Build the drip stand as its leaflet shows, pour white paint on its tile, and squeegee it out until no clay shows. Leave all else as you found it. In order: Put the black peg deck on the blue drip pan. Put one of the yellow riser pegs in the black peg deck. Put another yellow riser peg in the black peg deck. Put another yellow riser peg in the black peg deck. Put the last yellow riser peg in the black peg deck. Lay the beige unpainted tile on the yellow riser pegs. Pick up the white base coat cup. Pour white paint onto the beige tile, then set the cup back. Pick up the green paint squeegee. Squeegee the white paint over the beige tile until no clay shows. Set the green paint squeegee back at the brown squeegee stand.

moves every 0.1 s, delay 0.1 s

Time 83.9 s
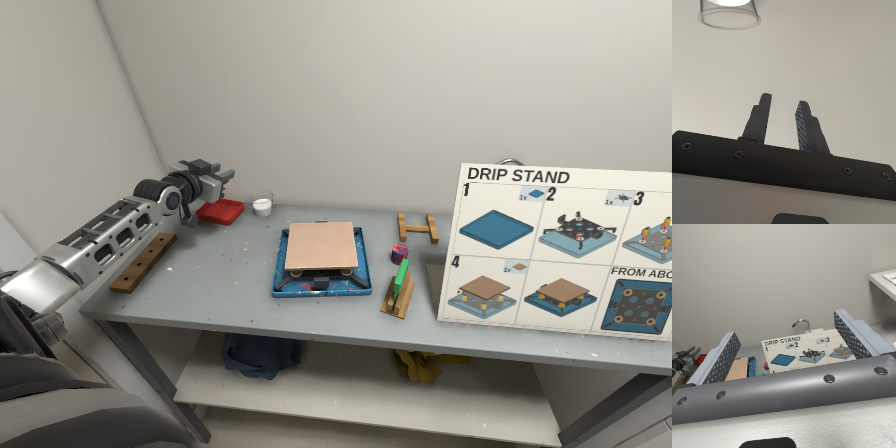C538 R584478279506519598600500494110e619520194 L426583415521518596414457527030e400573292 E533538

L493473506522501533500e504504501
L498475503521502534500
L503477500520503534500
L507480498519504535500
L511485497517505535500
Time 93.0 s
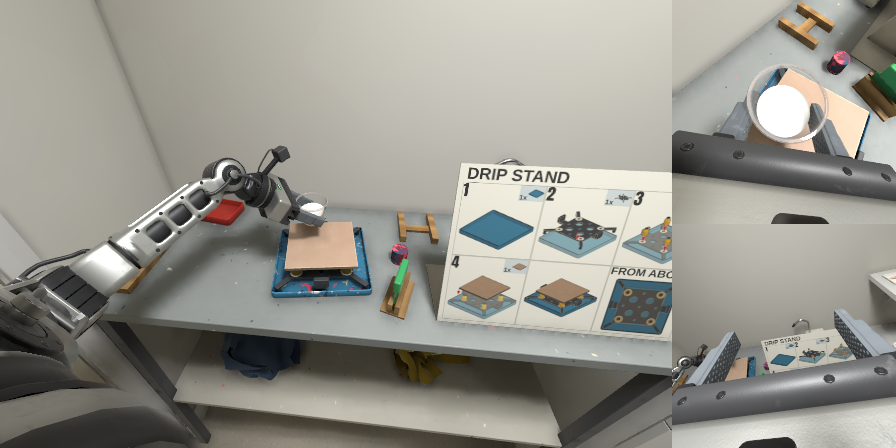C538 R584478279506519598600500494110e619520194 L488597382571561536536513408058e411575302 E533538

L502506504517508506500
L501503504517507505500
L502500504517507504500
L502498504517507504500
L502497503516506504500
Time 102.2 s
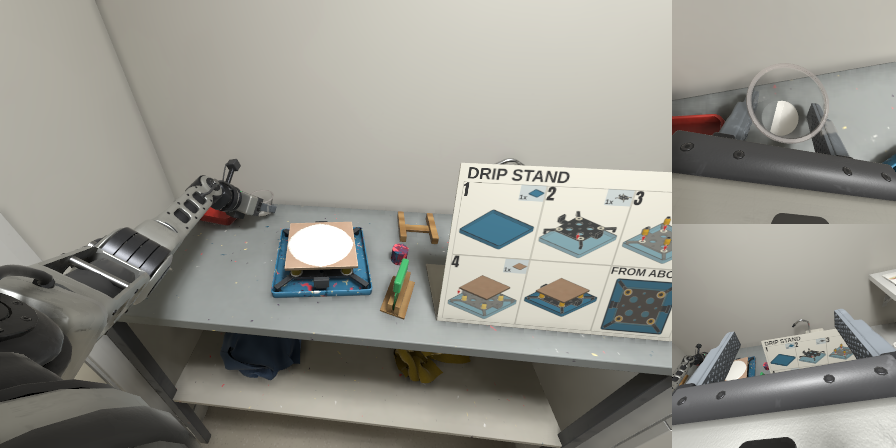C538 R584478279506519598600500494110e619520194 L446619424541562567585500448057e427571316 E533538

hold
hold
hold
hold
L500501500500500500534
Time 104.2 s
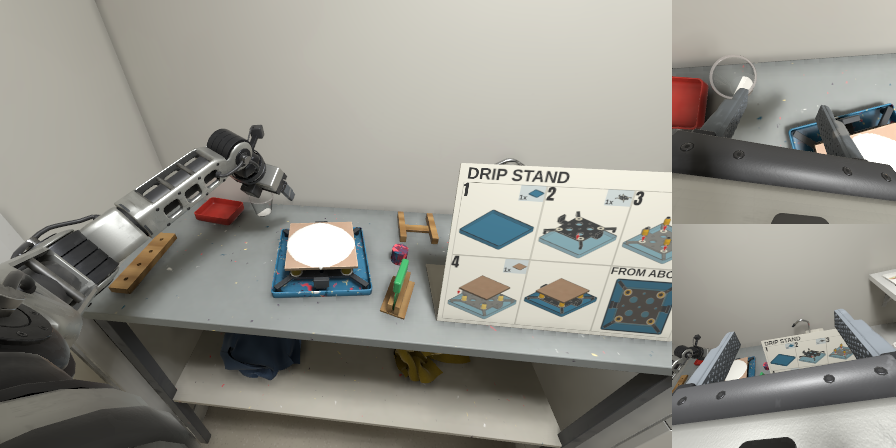C538 R584478279506519598600500494110e619520194 L465595401515580559593509464077e416567313 E533538

L541495463491495506497
L541497463492496504497
L542498464494497502497
L542500464495499500497e520500509
L543501464497501499497e513492510
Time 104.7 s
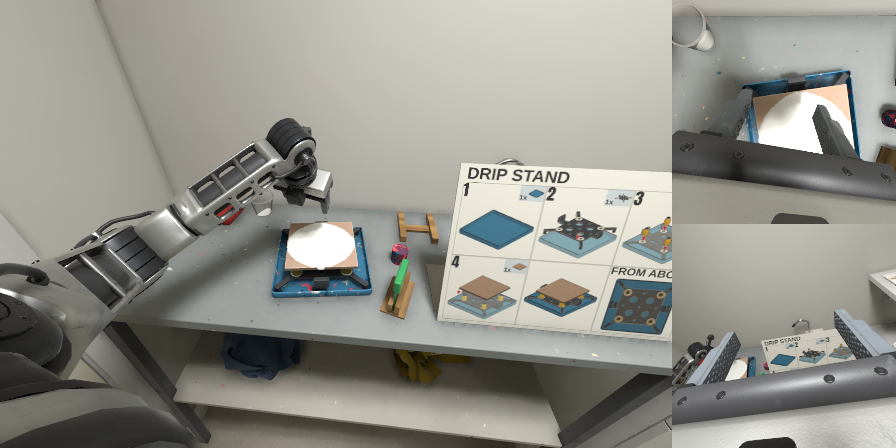C538 R584478279506519598600500494110e619520194 L485592383504587549595513471071e428570317 E533538

L543503465498502498497e514492509
L543504465499502497497e517495508
L544504465500503496497e520500506
L544505466501504495497e521501505
L544505466501504495497e523503503
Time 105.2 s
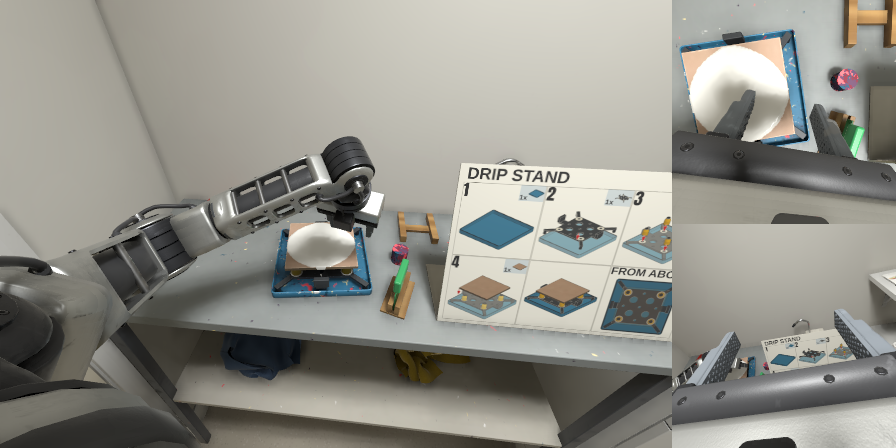C538 R584478279506519598600500494110e619520194 L509594363509588547594508468064e437568321 E533538

L543505467502504494497e524500503
L537505472502504495497e520500502
L528504478501503496497
L516502487500502497497
L505501496500501499497
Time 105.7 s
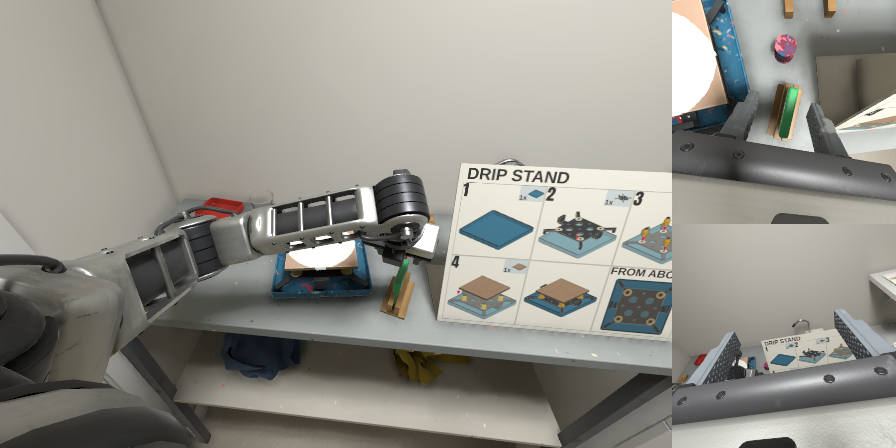C538 R584478279506519598600500494110e619520194 L530596347520585549592500461055e450569322 E533538

L500501500500500500497
L500500500500500500497
L500500500500500500497
L500500500500500500497
L500500500500500500497
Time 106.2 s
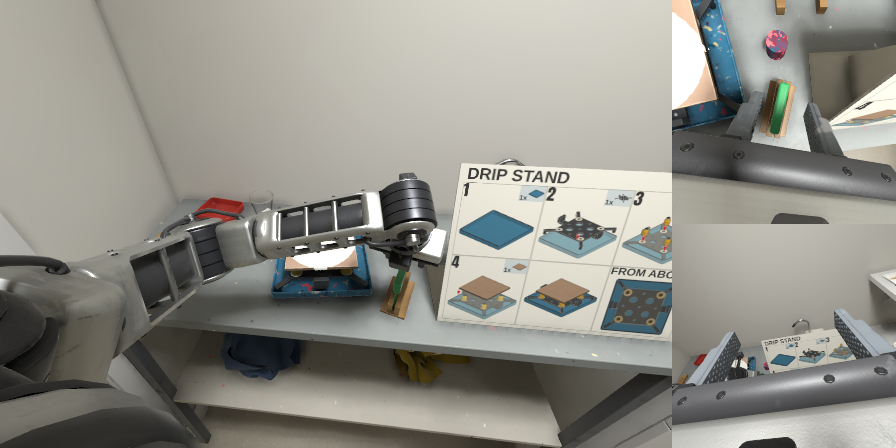C538 R584478279506519598600500494110e619520194 L531596346521585549592500461049e450569322 E533538

hold
hold
hold
hold
L500509501500501500500
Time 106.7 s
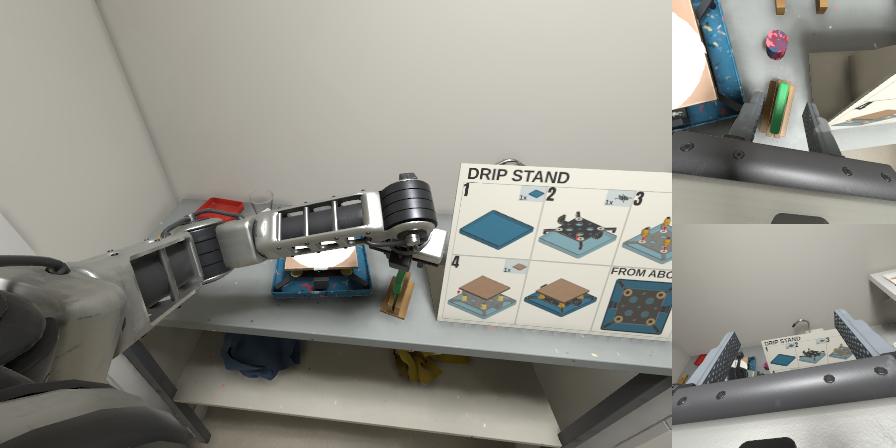C538 R584478279506519598600500494110e619520194 L531596346521585549592500461046e450569322 E533538

L499517501
L499521501500501500500
L500520501
L500519501
L500516500
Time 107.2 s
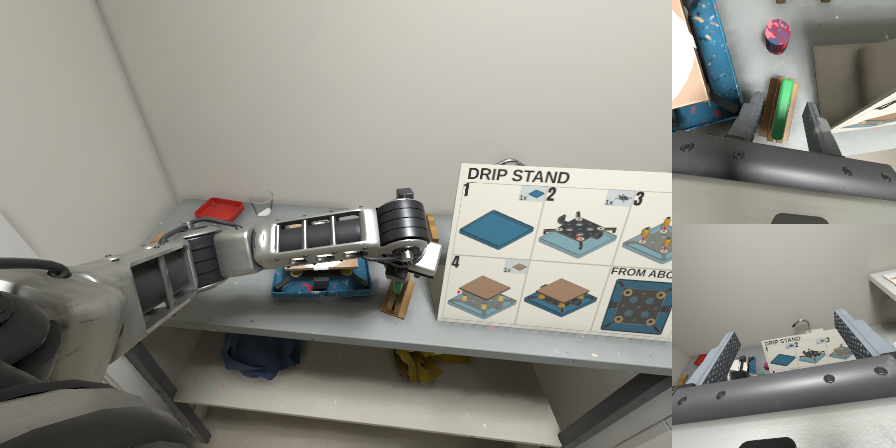C538 R584478279506519598600500494110e619520194 L531606347522585548591500459046e448573320 E533538

L500509499
hold
hold
L500500500500500500460
L500500501500500500460
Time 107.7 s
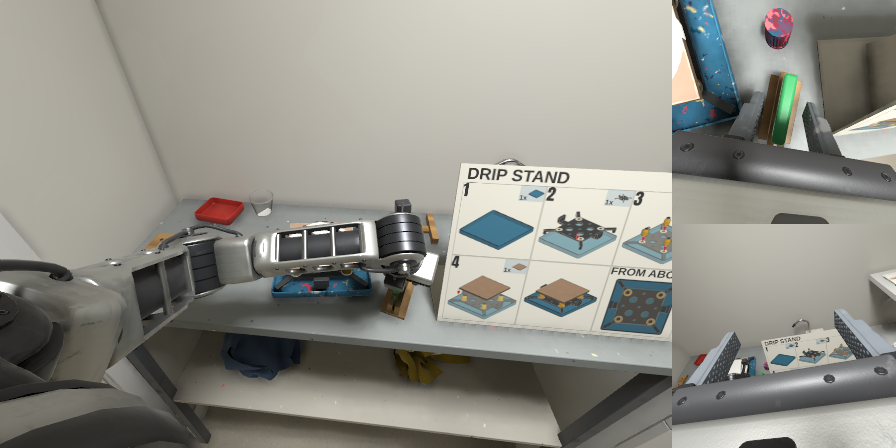C538 R584478279506519598600500494110e619520194 L531609346522585548591500459046e447573320 E533538

L500500500500500500468
hold
L500498500
L500488500
L500478500
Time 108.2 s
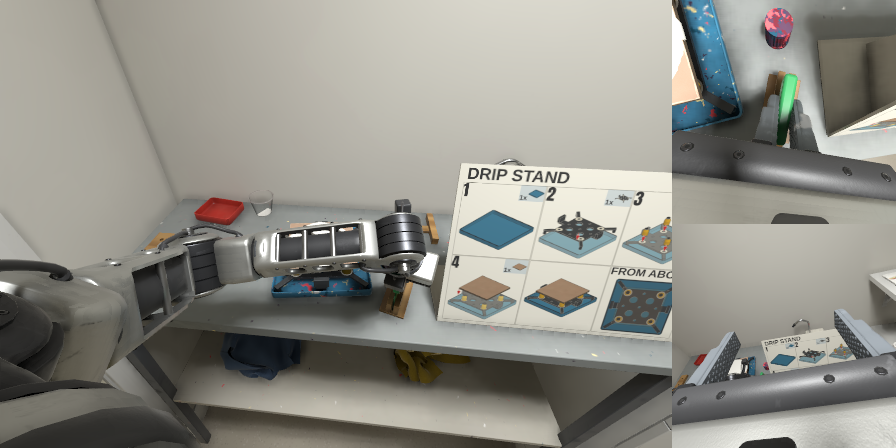C538 R584478279506519598600500494110e619520194 L531608346521585548591500459013e448573320 E533538

L500474500
L500477500
L500486500
L500495500
hold
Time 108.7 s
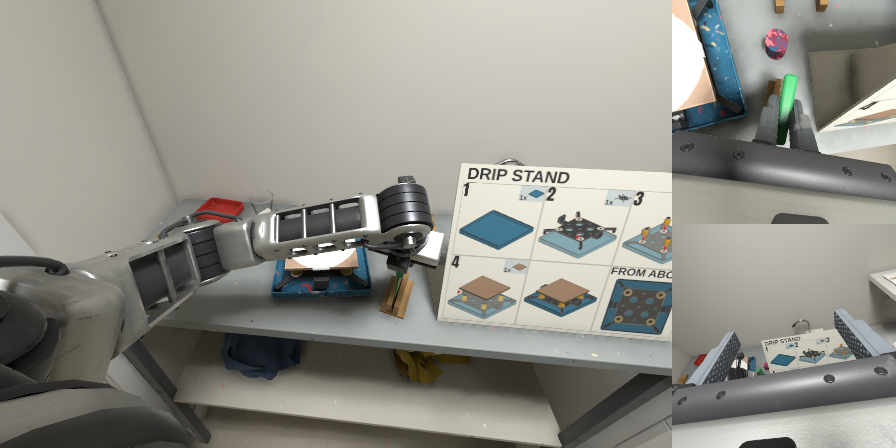C538 R584478279506519598600500494110e619520194 L531598346522585548591500459013e449570322 E533538

hold
hold
hold
hold
hold
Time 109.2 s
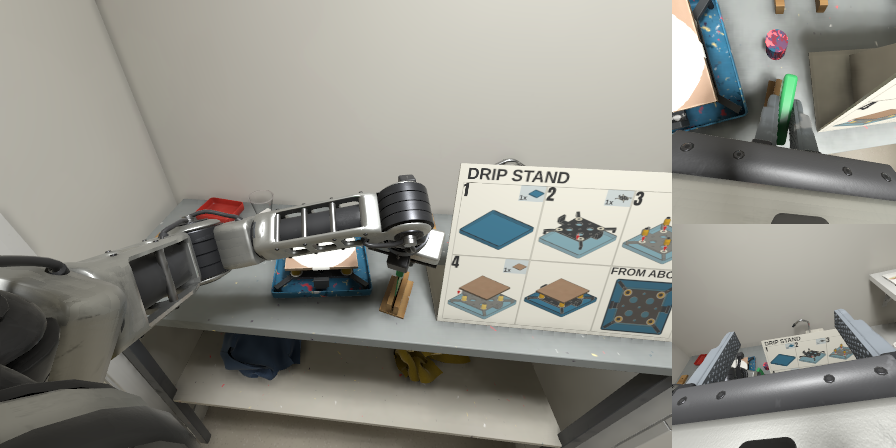C538 R584478279506519598600500494110e619520194 L531598347522585548591500459013e449570322 E533538

hold
hold
hold
hold
hold
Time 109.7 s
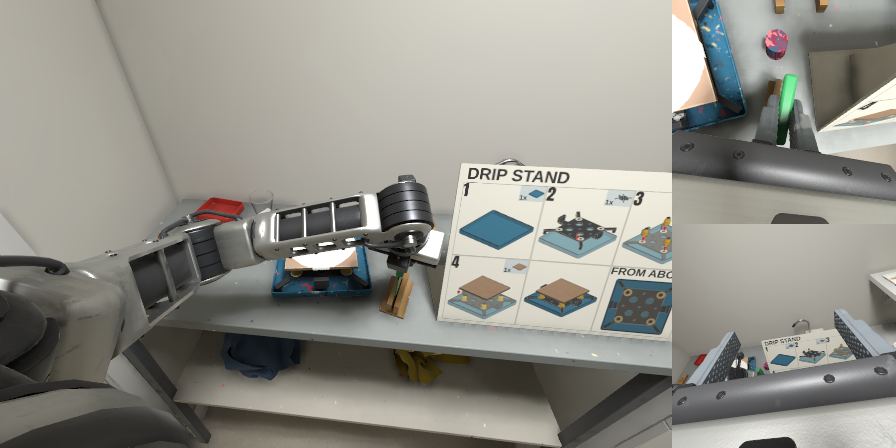C538 R584478279506519598600500494110e619520194 L531598347522585548591500459013e449570322 E533538

hold
hold
hold
hold
hold
